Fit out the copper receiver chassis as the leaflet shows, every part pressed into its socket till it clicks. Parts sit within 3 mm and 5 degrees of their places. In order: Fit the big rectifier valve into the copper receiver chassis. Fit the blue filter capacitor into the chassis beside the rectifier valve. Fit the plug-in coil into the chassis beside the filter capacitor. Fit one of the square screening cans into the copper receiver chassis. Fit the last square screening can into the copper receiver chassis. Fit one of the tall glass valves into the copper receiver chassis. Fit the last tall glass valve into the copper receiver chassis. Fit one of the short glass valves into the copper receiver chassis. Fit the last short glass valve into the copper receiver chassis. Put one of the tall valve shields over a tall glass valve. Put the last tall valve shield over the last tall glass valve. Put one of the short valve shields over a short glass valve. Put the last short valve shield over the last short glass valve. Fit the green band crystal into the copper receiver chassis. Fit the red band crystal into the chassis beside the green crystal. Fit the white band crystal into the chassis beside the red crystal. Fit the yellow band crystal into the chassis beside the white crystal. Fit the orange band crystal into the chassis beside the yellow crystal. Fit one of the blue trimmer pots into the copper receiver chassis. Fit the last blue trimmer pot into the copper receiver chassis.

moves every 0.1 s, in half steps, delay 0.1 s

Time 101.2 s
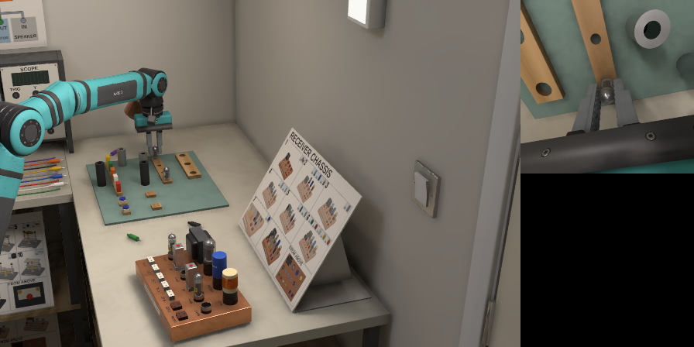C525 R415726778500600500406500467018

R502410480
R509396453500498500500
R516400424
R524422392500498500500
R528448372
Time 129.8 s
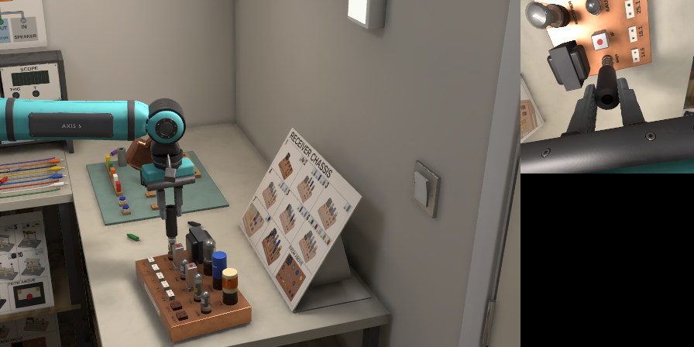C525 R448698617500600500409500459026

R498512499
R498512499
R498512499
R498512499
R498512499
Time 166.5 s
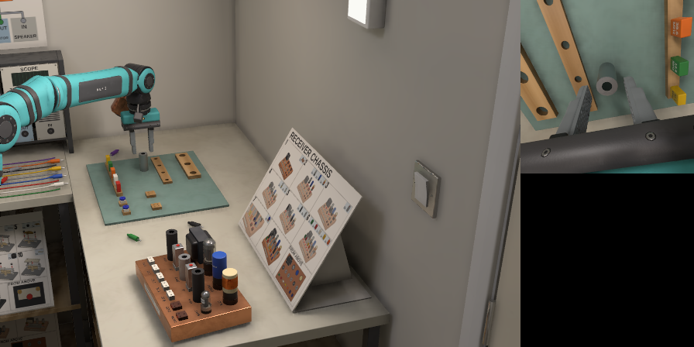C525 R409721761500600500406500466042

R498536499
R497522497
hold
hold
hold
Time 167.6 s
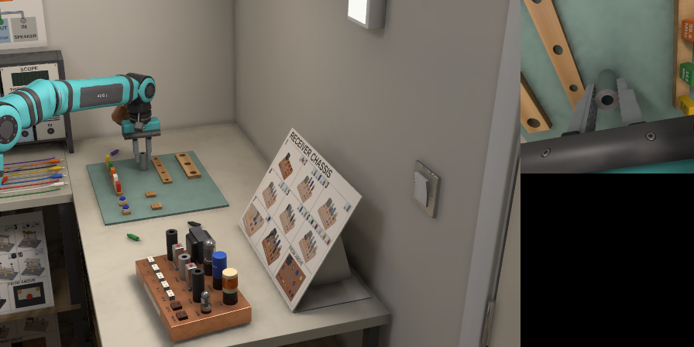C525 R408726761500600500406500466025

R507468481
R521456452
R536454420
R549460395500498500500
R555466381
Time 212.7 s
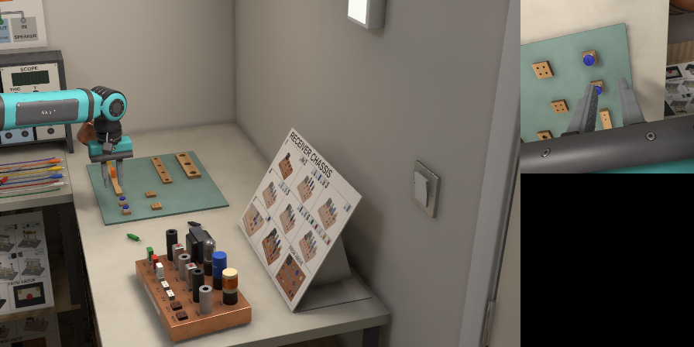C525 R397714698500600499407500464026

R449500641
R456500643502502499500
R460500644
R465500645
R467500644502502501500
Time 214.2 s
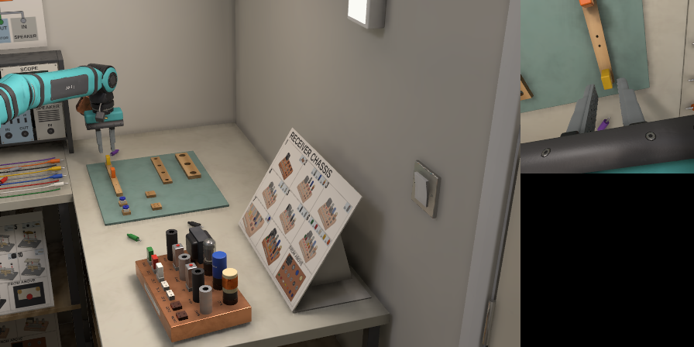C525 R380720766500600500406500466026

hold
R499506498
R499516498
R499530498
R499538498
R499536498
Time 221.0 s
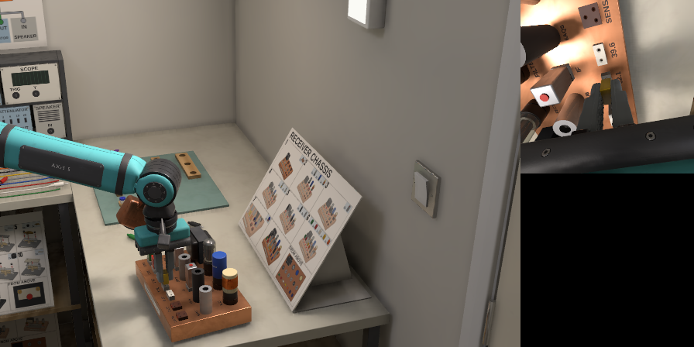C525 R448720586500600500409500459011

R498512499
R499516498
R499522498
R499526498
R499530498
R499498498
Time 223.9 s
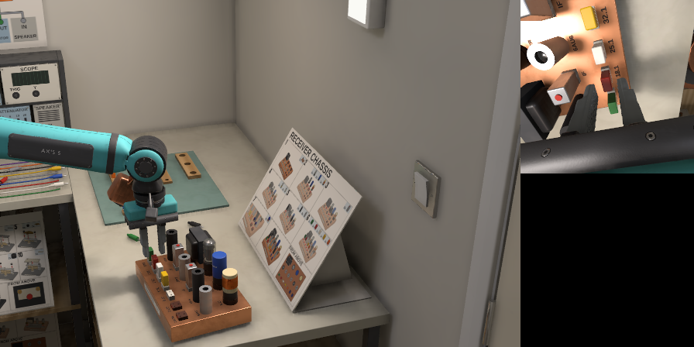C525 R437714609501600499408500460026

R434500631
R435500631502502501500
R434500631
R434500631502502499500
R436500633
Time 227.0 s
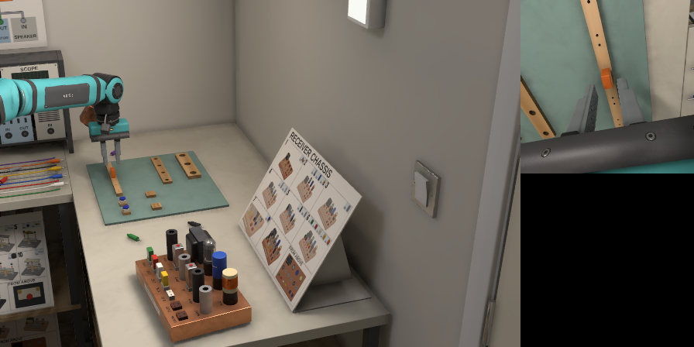C525 R388721742500600500406500466026

R498538499
R498538499
R498532499
R497520497
hold
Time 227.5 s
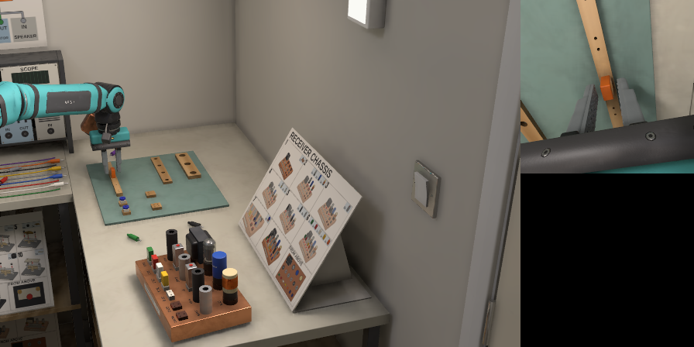C525 R388728742500600500406500466026

hold
hold
R499496498500500500474
hold
hold
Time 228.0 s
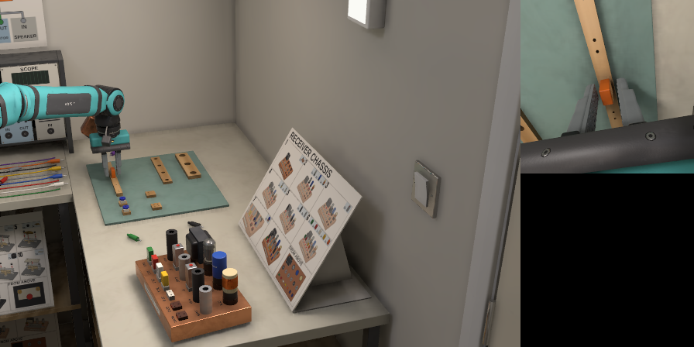C525 R388729742500600500406500466011

hold
R498494499
R498480499
R500462492
R512448463
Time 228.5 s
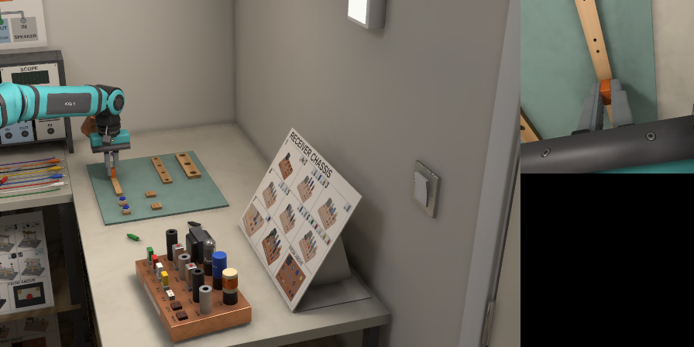C525 R388728742500600500406500466011

R524444430
R537452397
R545464380
R549472372499498498500
R549478368
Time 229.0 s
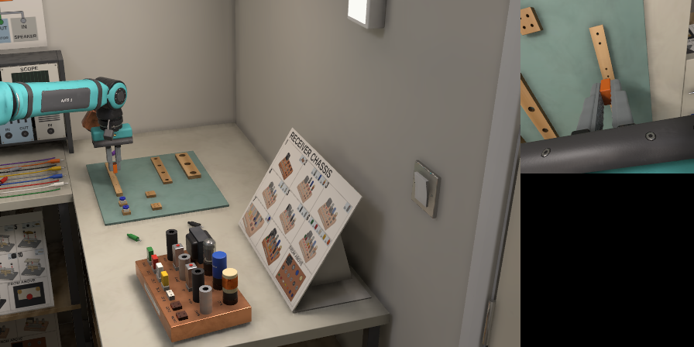C525 R395719726499600501406500466011

R549478366
R548480364498498499500
R548480364
R549480366
R549480366500498500500
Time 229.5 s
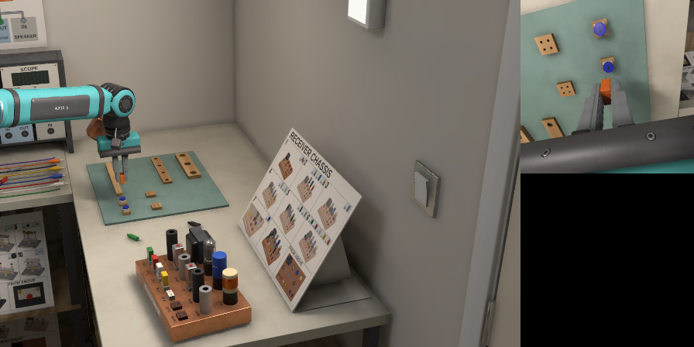C525 R405715699500600501407500464011

R549478366
R551480365
R551480365498498499500
R551480365
R551478365
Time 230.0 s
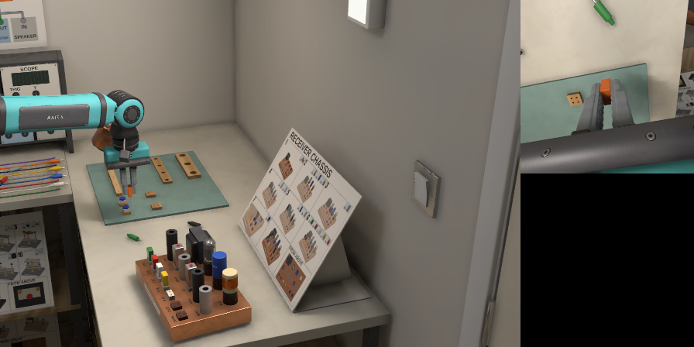C525 R415711672499600501407500463011

R550480363498498499500
R548480364
R548480364
R549480366498498499500
R551480365
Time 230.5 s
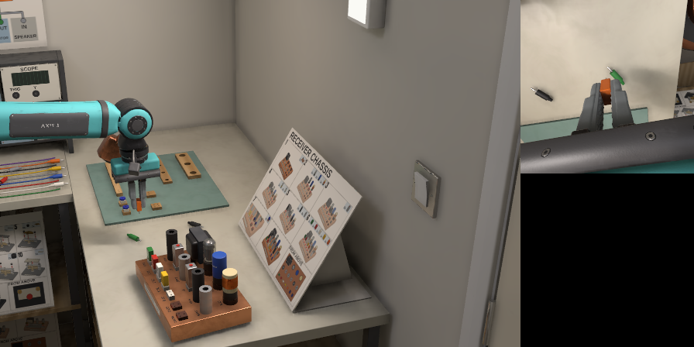C525 R426707644500600501407500462011

R551480365
R552480363
R552480363498498499500
R550480363
R551480365
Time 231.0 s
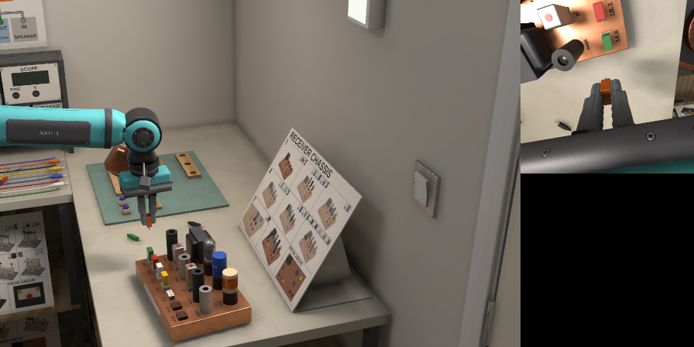C525 R436703617500600501408500461011

R550480363498498501500
R550482363
R551496365
R548514370
R541548393498498499500
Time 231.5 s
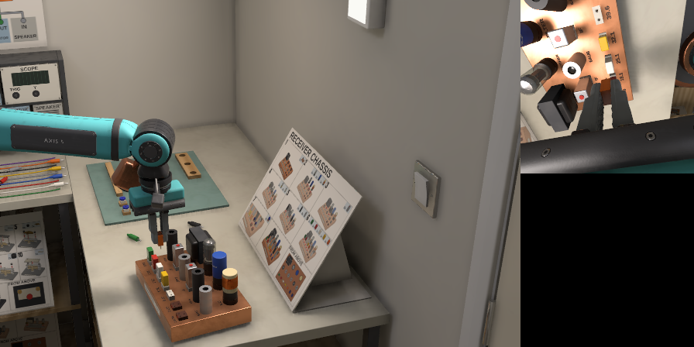C525 R446701590500600501408500460011

R530576420
R516582451
R507572475
R503544489
R499522496
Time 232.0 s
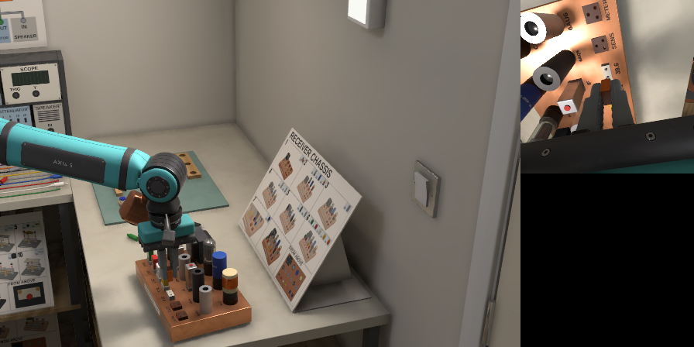C525 R451715577500600500409500459011

hold
hold
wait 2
R498502499
R499506498
R499510498
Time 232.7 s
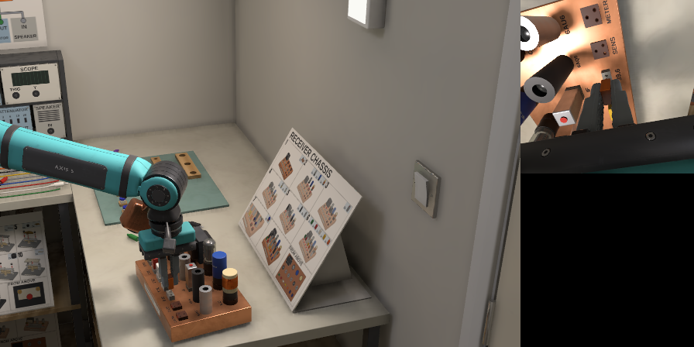C525 R452717577500600500409500459011

R498512499
R498512499
R498512499
R498512499
R498514499
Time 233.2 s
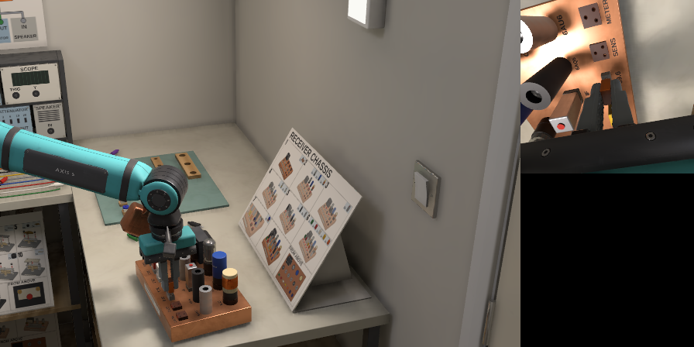C525 R452720577500600500409500459011

R498512499
R499516498
R499520498
R499524498
R499528498
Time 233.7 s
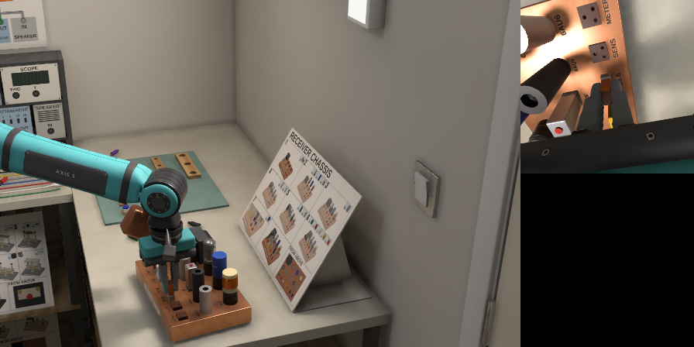C525 R451721577500600500409500459011

R499498498
hold
hold
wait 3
R499498498500500500519
hold
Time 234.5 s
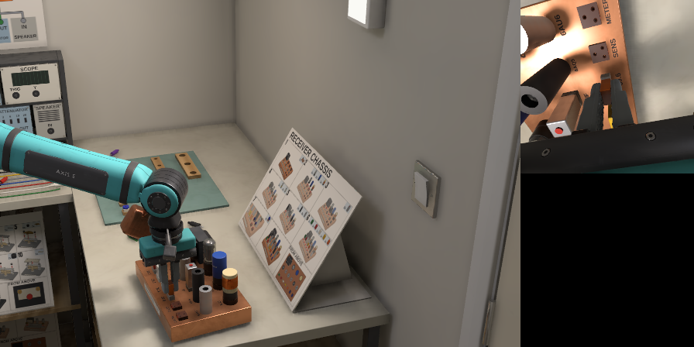C525 R452721577500600500409500459024

hold
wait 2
R498488501
R496470501
R489454520
R477442549
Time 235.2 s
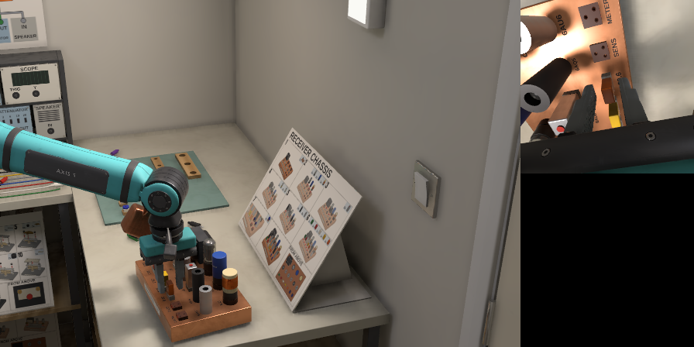C525 R452718578500600500409500459030

R464450582500502500500
R456466608
R449486620
R447496627502502499500
R446502630
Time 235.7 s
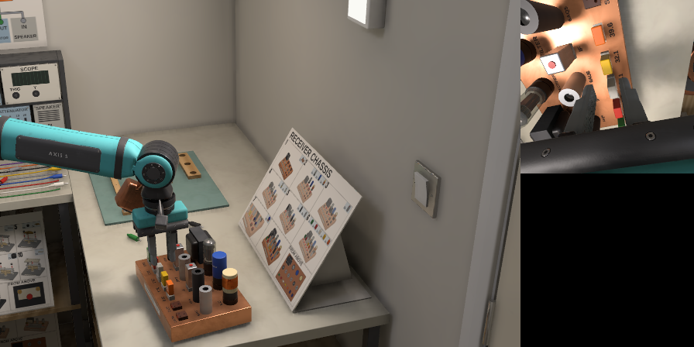C525 R444711596500600499408500460030

R446504630502502499500
R446504630
R446506630502502499500
R446504630502504499500
R446504630
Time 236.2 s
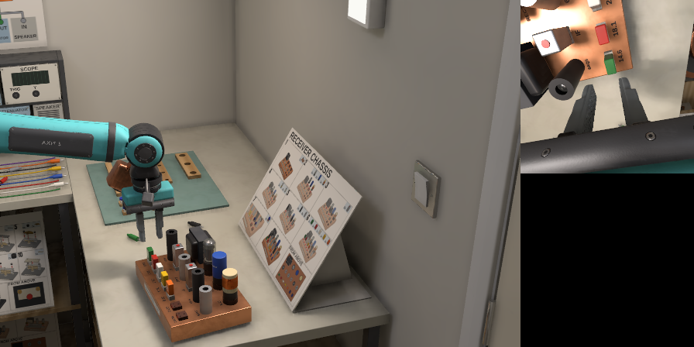C525 R434712623501600499408500461030

R446506630
R446506630502502501500
R446506632
R446504632502502501500
R446504632502502501500
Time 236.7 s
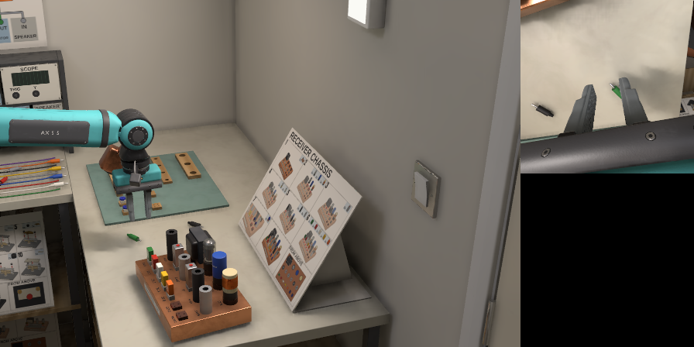C525 R423713650501600499407500463030

R446504630
R446504630502502501500
R446504630
R446506632502502501500
R446508632
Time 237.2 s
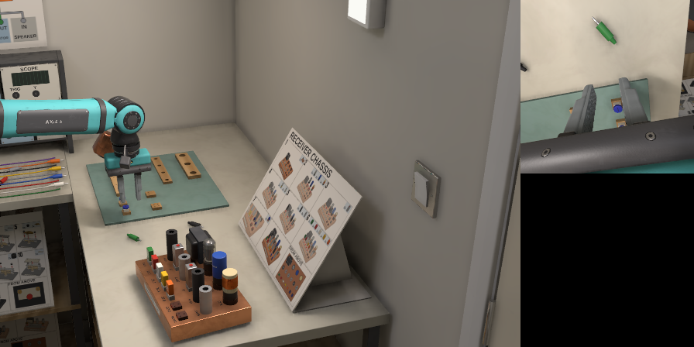C525 R413714676500600499406500465030

R448518625502502499500
R452532615502502499500
R461542591
R474550558502502501500
R486540529
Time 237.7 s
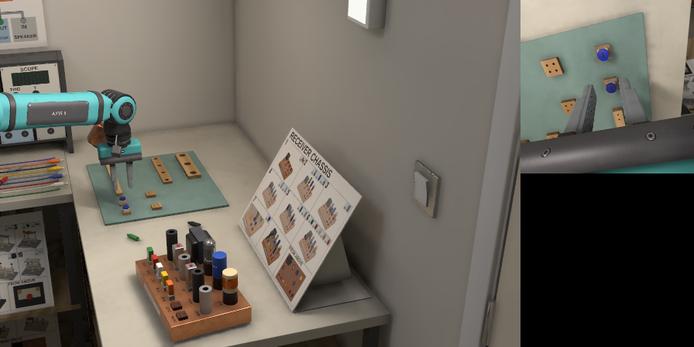C525 R404720700501600499406500466030

R493524511
hold
R498502501
hold
hold
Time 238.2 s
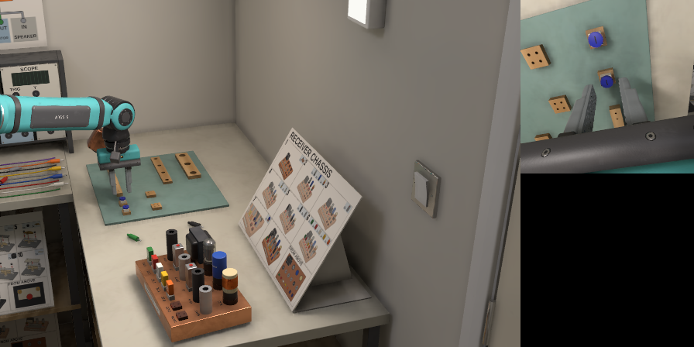C525 R403724702500600500406500467030

R499510498
R498524499
R498534499
R498536499
R498524499
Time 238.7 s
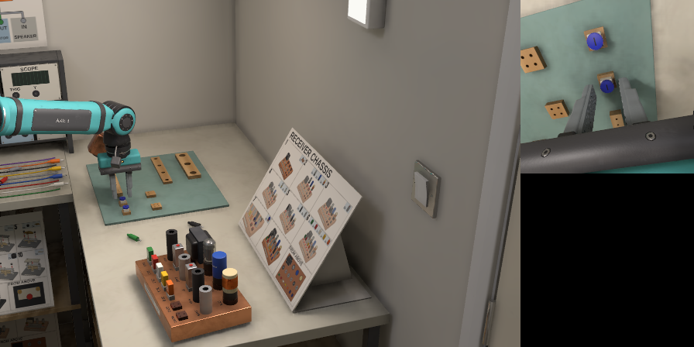C525 R403729702500600500406500466030

hold
hold
hold
hold
R499498498500500500470
hold
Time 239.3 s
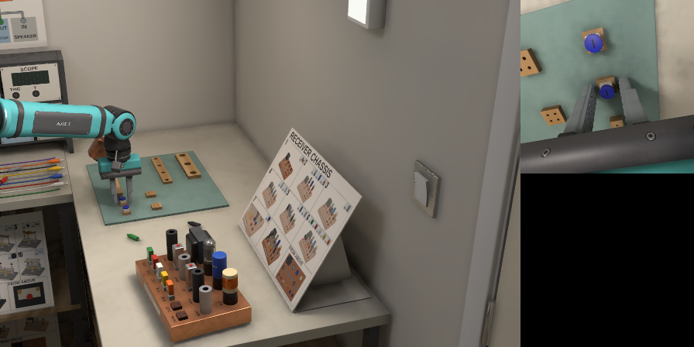C525 R402731702500600500406500466028

hold
hold
R498488499
R499470496
R506452479
R519442446
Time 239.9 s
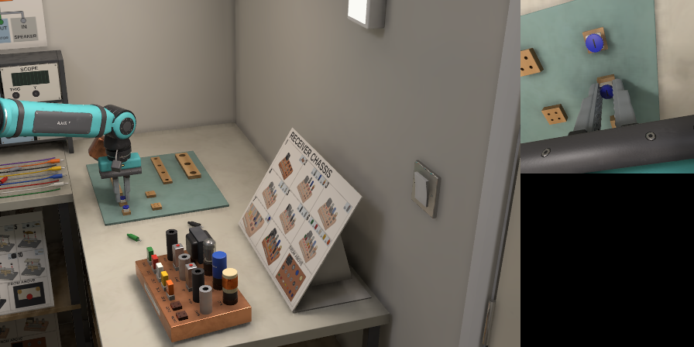C525 R403729702500600500406500466015

R534444412500498500500
R542454385
R547464373
R549472366498498499500
R553474365
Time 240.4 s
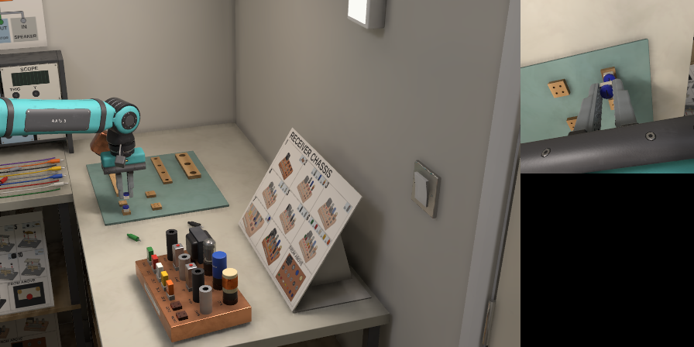C525 R410719683499600501406500465015

R552476363498498499500
R552476363
R552476363498498499500
R552476363
R552476363498498499500
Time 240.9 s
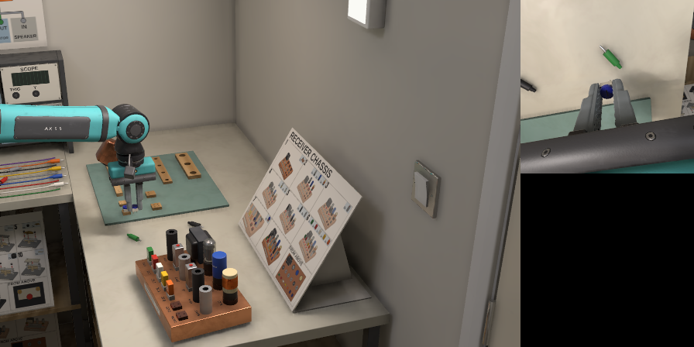C525 R421715656499600501407500464015

R552476363
R552476363498498499500
R552476363
R552476363498498499500
R552476363
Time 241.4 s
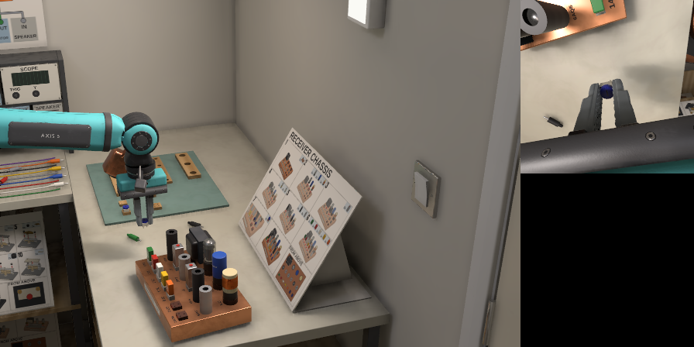C525 R432710628500600501407500463015

R552476363498498501500
R552476363498498501500
R552474363
R552476363498498499500
R552476363498498499500
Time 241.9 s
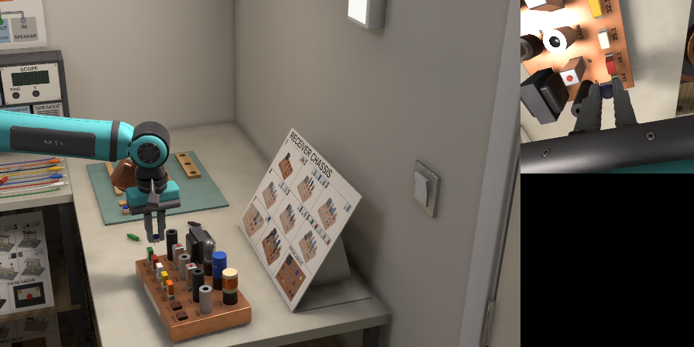C525 R443705601500600501408500461015

R552484363498498499500
R552496363
R548526377498498501500
R537562401
R525582432498498499500
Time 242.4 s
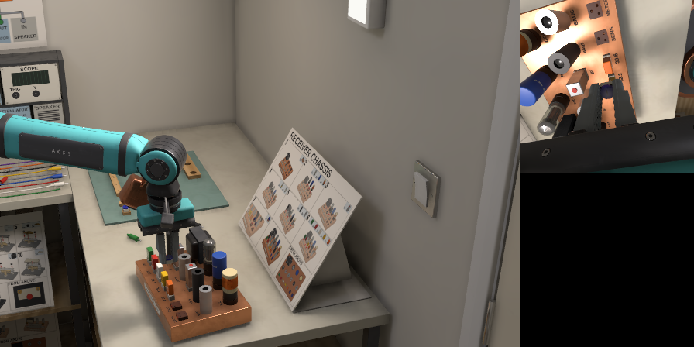C525 R453705575500600501408500460015

R513580460
R505560482499498498500
hold
hold
hold
